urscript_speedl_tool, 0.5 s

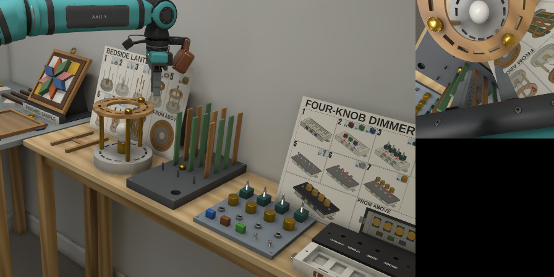R -129 382 1351, 0 100 0, -26 0 97, 33. Camera 619, 3 36 93, 100 -7 0

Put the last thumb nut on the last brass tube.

speedl(in_tool([-0.092, -0.149, 0.005, 0.00, 0.00, -0.68]), a=5)
rq_move(179)
